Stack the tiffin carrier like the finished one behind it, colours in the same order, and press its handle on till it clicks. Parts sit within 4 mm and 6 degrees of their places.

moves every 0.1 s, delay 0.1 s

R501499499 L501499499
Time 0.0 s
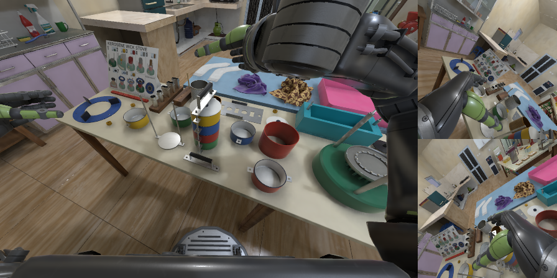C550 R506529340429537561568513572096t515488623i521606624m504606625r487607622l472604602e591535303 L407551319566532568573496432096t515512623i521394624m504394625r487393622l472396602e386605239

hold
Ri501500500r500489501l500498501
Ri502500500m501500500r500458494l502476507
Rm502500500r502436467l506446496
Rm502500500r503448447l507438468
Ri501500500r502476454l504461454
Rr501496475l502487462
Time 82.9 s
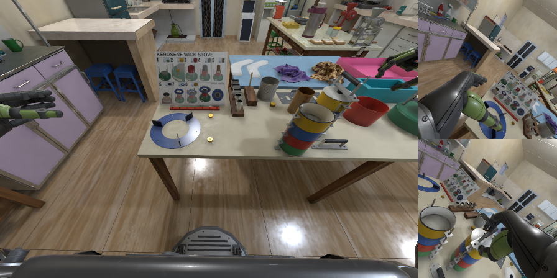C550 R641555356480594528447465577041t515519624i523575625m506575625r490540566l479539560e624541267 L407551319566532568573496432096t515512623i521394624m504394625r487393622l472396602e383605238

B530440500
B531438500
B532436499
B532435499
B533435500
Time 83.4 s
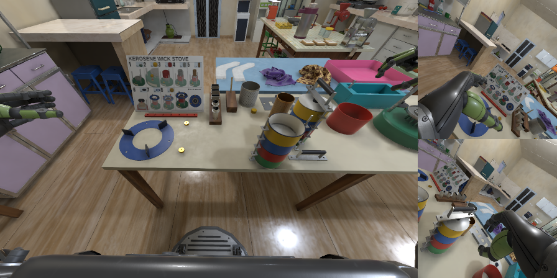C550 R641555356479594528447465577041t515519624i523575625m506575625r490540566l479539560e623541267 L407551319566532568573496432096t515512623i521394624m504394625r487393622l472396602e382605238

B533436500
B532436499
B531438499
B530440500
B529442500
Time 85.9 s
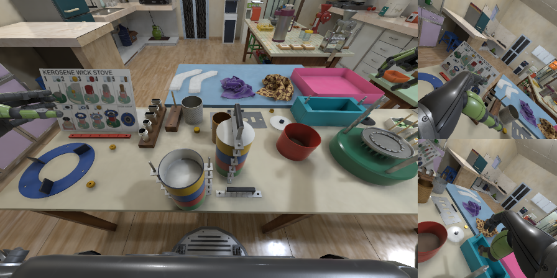C550 R641555356479594528447465577041t515519624i523575625m506575625r490540566l479539560e626541268 L407551319565532568573496432096t515512623i521394624m504394625r487393622l472396602e386605239

R491513508498509499500
R486520511497513499500
R484525514497517498500
R482527515497518498500
R481527515496518499500
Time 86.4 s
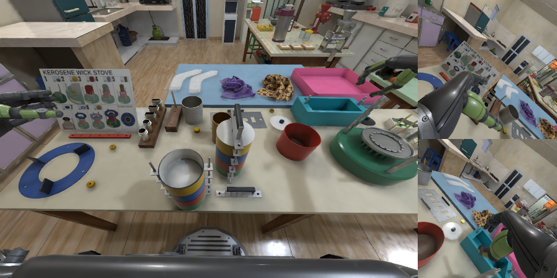C550 R635566361489596527465471589041t515519624i523575625m506575625r490540566l479539560e630546261 L407551319565532568573496432096t515512623i521394624m504394625r487393622l472396602e385605240

R481527516496518499500
R482528517496518499500
R482527517496518499500
R482527516496518500500
R482527516496518500500e494498515
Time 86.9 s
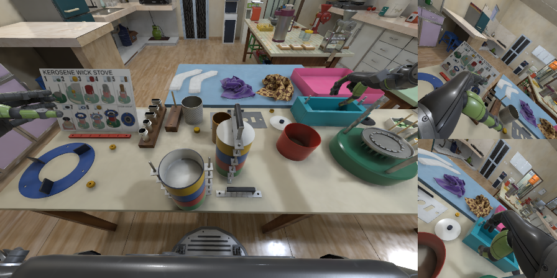C550 R626581370499598522496478598041t515519624i523575625m506575625r490540566l479539560e630548261 L407551319565532568573496432096t515512623i521394624m504394625r487393622l472396602e386605239

R482527516496519500500e491496522
R482527517496519501500
R483528516496519501500
R483527516496518501500
R483527517496518501500
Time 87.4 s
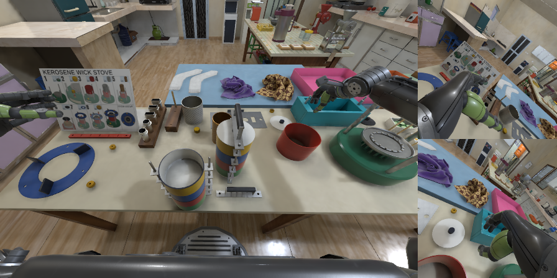C550 R617597378504599513530486594041t515519624i523575625m506575625r490540566l479539560e625547273 L407551319565532568573496432096t515512623i521394624m504394625r487393622l472396602e386605239

R483527516497519502500
R483528516497519502500
R484528516496518502500
R483528516496518502500e467508532
R483527515497518503500
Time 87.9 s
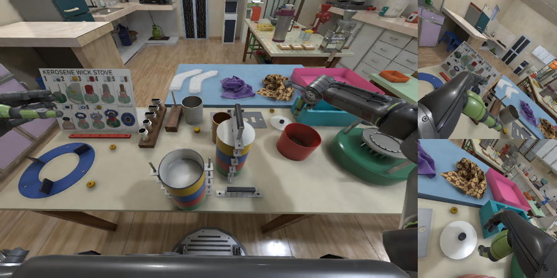C550 R608613387504600504560494580041t515519624i523575625m506575625r490540566l479539560e612552290 L407551319565532568573496432096t515512623i521394624m504394625r487393622l472396602e386605239

R485525514497517503500
R488520511498513502500
R491514508499509501500
R496507504499505501500
hold
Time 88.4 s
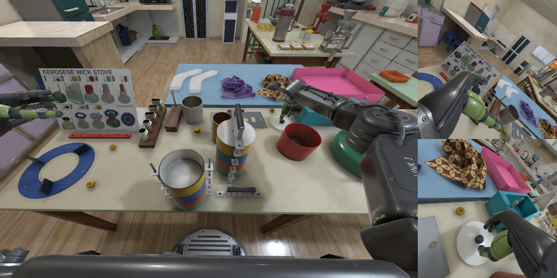C550 R601624393501600500578500562041t515519624i523575625m506575625r490540566l479539560e595558303 L407551318565532568573496432096t515512623i521394624m504394625r487393622l472396602e386605239

hold
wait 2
R501499499
R502499499
hold
hold
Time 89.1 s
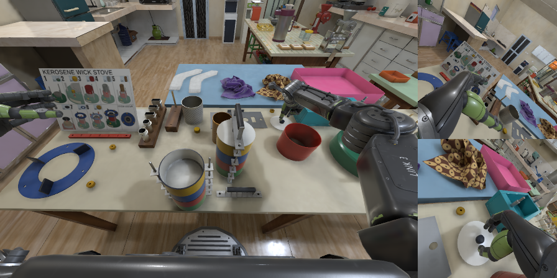C550 R602624394501600499578500562041t515519624i523575625m506575625r490540566l479539560e594558304 L407551318566532568573496432096t515512623i521394624m504394625r487393622l472396602e386605239

hold
R501505499500503500500t500504500i500497500m500496500
R501512499501505500500
R501516499501504500500t500504500i500497500m500496500
R501514499500502500500t500503500i500497500m500496500
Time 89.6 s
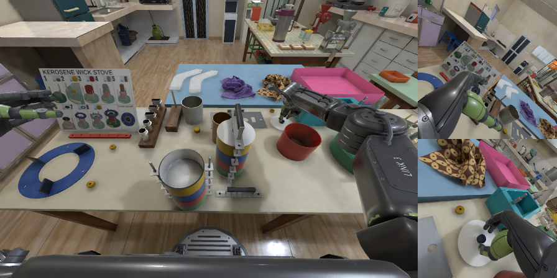C550 R602628394501600500581500559035t515522624i523572625m506571625r490540566l479539560e592560304 L407551318566532568573496432096t515512623i521394624m504394625r487393622l472396602e386605239

R500508499t500503500i500497500m500496500
R500502499t500503500i500497500m500496500
Rt500503500i500497500m500496500
Rt500503500i500497500m500496500
Rt500503500i500497500m500496500
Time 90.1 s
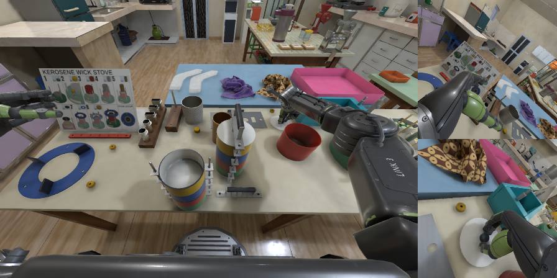C550 R602631393501600499582500558026t515526624i523568625m506565625r490540566l479539560e591563305 L407551318565532568573496432096t515512623i521394624m504394625r487393622l472396602e386605239

Rt500498500i500497500m500496500
Ri500497500m500496500
Ri500499500m500495500
Rt500499500i500502500m500495500
Rm500495500
Rt500504499i500499500m500499499
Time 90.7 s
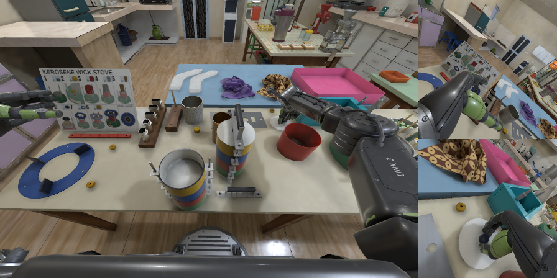C550 R602631393501600499582500558023t515524624i523565625m506559625r490540566l479539560e591563305 L407551318566532568573496432096t515512623i521394624m504394625r487393622l472396602e386605239

Rt500509498i500496499m500498498r500500498l500501498
Rt500510498r500500497l501500497
R501498499m500496499l501501497
R500492499t500506499i500499500m500495498r500500497l501501497
R500487499t500507499i500498500m500494497r500500497
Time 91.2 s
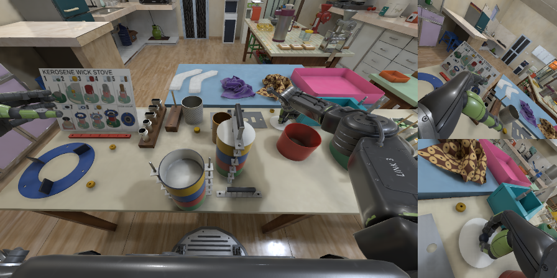C550 R602631393501600499582500558018t516528624i523562624m506560625r490540563l479539557e591563305 L407551318566532568573496432096t515512623i521394624m504394625r487393622l472396602e386605239

R500489499t500509498i500497499m500493496l500500498
R501494499t500510498m500493497r500500497l500500498
Rt500512497i499496499m499492497l500500498
Rt500514496m499491496r500501497l500501498
Rt500515496i499495499m499490496l500501498
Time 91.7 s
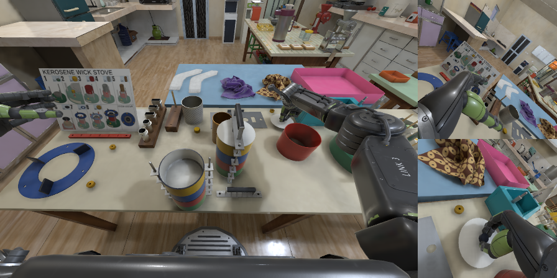C550 R602627393501600499582500558017t516528624i524561624m507559625r490540559l479540554e592561305 L407551318566532568573496432096t515512623i521394624m504394625r487393622l472396602e386605239

hold
R500497499t500516495i499493498m500489495r499501499
R500486499l500501499
R500471499e505484499
R500458499t500517495r500501499e506476498
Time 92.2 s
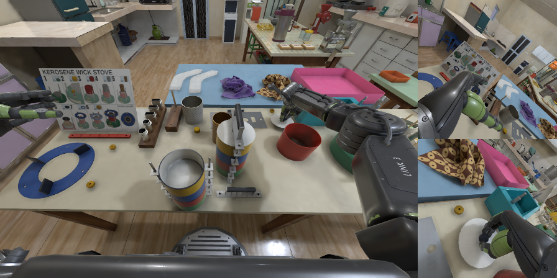C550 R602625393501600499582500558016t516529624i523561624m507559625r490541557l478541552e592560304 L407551318566532568573496432096t515512623i521394624m504394625r487393622l472396602e386605239

R501450498
R500447498
R498446499
R497447498
R493447497500499500500
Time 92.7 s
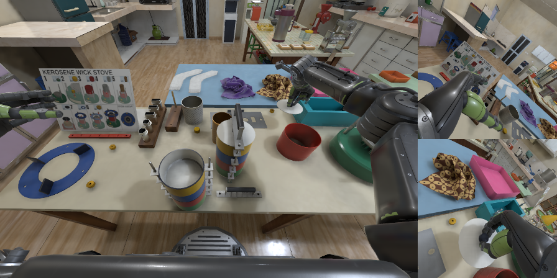C550 R602600393501600500582500558016t516529624i523561624m507559625r490542556l478542551e595547303 L407551318566532568573496432096t515512623i521394624m504394625r487393622l472396602e386605239

R488448496e494474499
R483450495500498499500e492473499
R477453493500497500500
R472456491500496500500
R466462490500495500500
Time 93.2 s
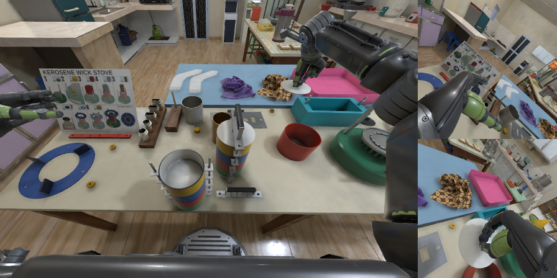C550 R594573392501600500580499560016t516529624i523561624m507559625r490542556l478542551e593534302 L407551318566532568573496432096t515512623i521394624m504394625r487393622l472396602e386605239

R460468490500495500500
R456474489499494500500
R454479488499494500500e485485501
R452485487500494500500e486487501
R451490486500494500500e486491502
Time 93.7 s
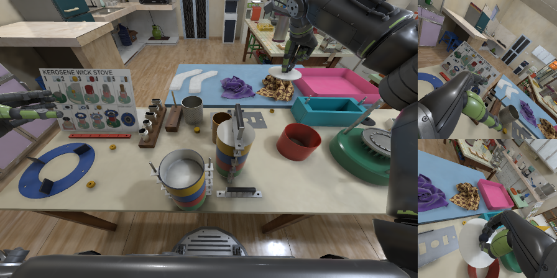C550 R572557386501600499574499568016t516529624i523561624m507559625r490542556l478542551e587525302 L407551318565532568573496432096t515512623i521394624m504394625r487393622l472396602e386605239

R450495486500494501500e484494504
R450498487500493501500e482495505
R450498487500493500500
R450498487500494500500
R450499487500494500500
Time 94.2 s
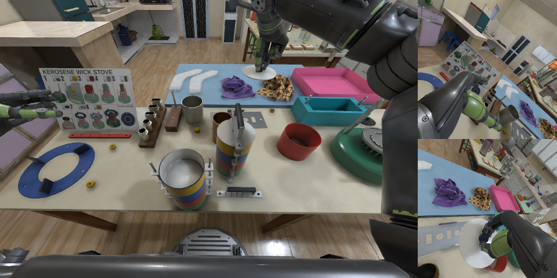C550 R544554380502600500565499576016t516529624i523561624m507559625r490542556l478542551e578521304 L407551318566532568573495432096t515512623i521394624m504394625r487393622l472396602e386605239

R451500487500493500500
R451499487500493501500e472495504
R451499487499494501500e469495502
R451498487500494500500e467497502
R453499487500494500500e468499501
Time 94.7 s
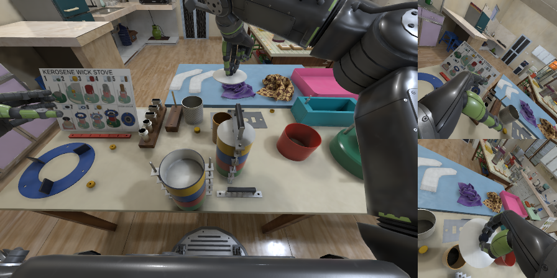C550 R517555373501600500555500583016t516529624i523561624m507559625r490542556l478542551e563520306 L407551318565532568573496432096t515512623i521394624m504394625r487393622l472396602e386605239

R463499489500495501500e473499500
R475499492500496501500
R488499496
hold
R501499499
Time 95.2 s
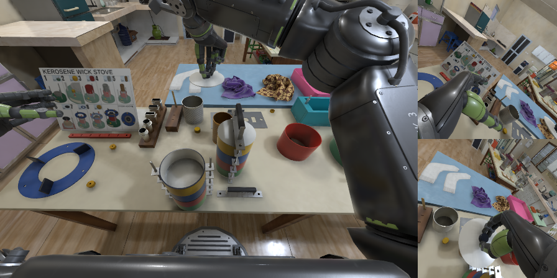C550 R499554369501600500548500588016t516529624i523561624m507559625r490542556l478542551e552519307 L407551318566532568573495432096t515512623i521394624m504394625r487393622l472396602e386605239

hold
hold
B494501500
B483503500
B471505500
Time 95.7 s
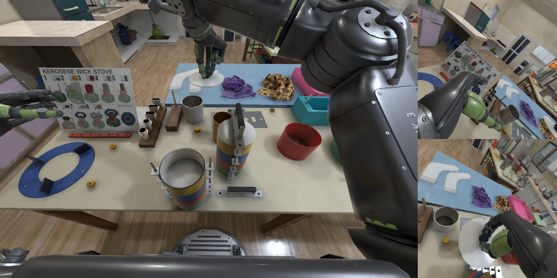C550 R499555368501600499548500588016t516529624i523561624m507559625r490542556l478542551e551519306 L407551318566532568573495432096t515512623i521394624m504394625r487393622l472396602e386605239

B460506499
B450508499
B443509499
B438510500
B436510500
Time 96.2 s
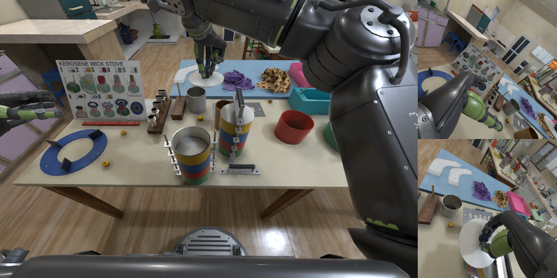C550 R499554368501600500548500588016t516529624i523561624m507559625r490542556l478542551e552519309 L407551318566532568573496432096t515512623i521394624m504394625r487393622l472396602e387605242

B437510499
B439510499
B443509499
B450508500
B459507500
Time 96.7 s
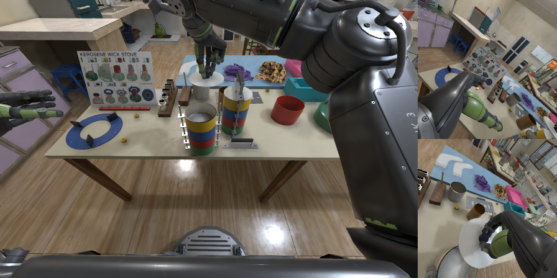C550 R499554369501600500548500588016t516529624i523561624m507559625r490542556l478542551e552520310 L407551319566532568573496432096t515512623i521394624m504394625r487393622l472396602e387605243

B469505500
B480503499
hold
hold
hold
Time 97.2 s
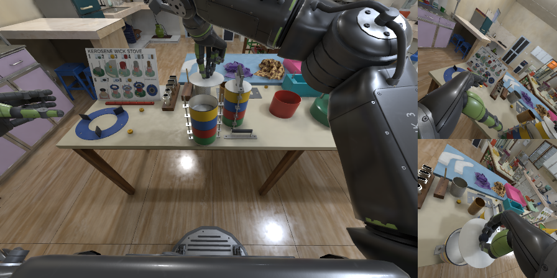C550 R499554369501600500548499588016t516529624i523561624m507559625r490542556l478542551e551520308 L407551319565532569573496432096t515512623i521394624m504394625r487393622l472396602e386605241

hold
hold
hold
hold
hold
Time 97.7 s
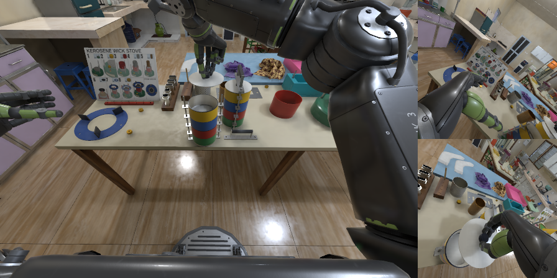C550 R499554369501600500548500588016t516529624i523561624m507559625r490542556l478542551e551519307 L407551318566532568573496432096t515512623i521394624m504394625r487393622l472396602e386605240

hold
R498506498500498501500
R495514496501496501500
R494520496501496501500
R495523497500497501500
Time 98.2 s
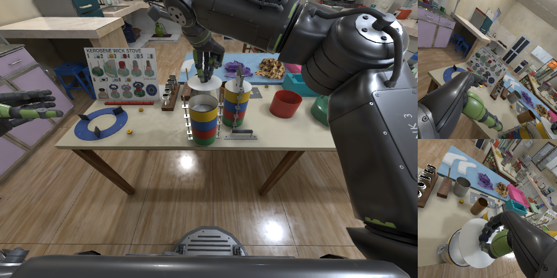C550 R497559368500600501545500589016t516529624i523561624m507559625r490542556l478542551e552521307 L407551318566532568573496432096t515512623i521394624m504394625r487393622l472396602e386605239

R497521498500498501500
R499515499
R501506499500499500500
R501501498
hold
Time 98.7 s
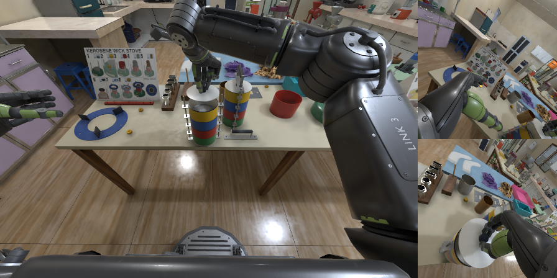C550 R496567368499600500542500591016t516529624i523561624m507559625r490542556l478542551e554526309 L407551318566532568573496432096t515512623i521394624m504394625r487393622l472396602e386605239

R501499499
hold
hold
R501502498501503500500
R500505497502505499500
R500512498502505499500
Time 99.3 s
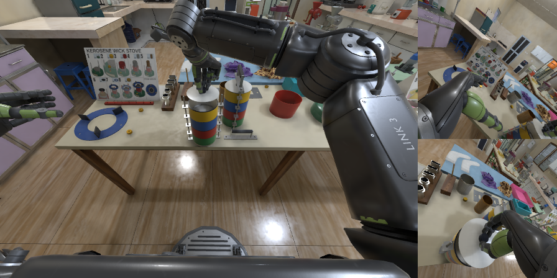C550 R496568367500600501545499589016t516529624i523561624m507559625r490542556l478542551e554526309 L407551318566532568573496432096t515512623i521394624m504394625r487393622l472396602e386605239

R500517499
R501517499500501500500e499506502
R502513499e499503501
R502508499
R501505498
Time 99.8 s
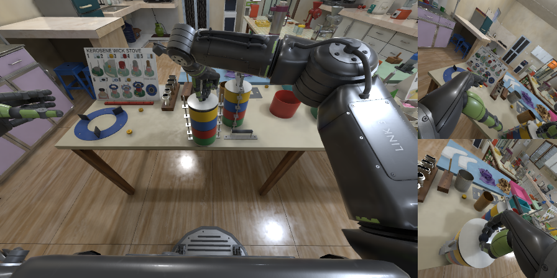C550 R495577367501600502548498588016t516529624i523561624m507559625r490542556l478542551e553529310 L407551318566532568573496432096t515512623i521394624m504394625r487393622l472396602e386605239

R501502499
R501501499
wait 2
Rt500512497i500496499m499491497
Rt500504499i500498500m500497499
Rt500499500i500501500m500501500
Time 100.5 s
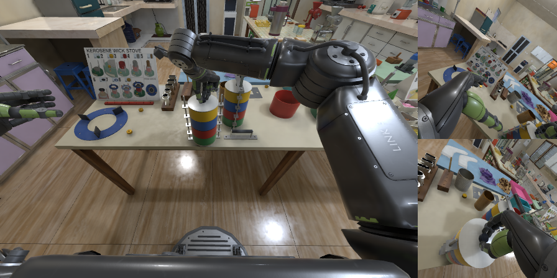C550 R495578367501600502548498588017t516528624i524561624m507559626r490542556l478542551e553530311 L407551318566532568573496432096t515512623i521394624m504394625r487393622l472396602e386605239

Rt500497500i500503500m500503500
Rt500495500i500505500m500505500
Rt500486500i500516500m500520499r500500503l501498502
Rt500490500i500513501m500517500r500499504l500499503
Rt500494500m500512500r500498507l501498506
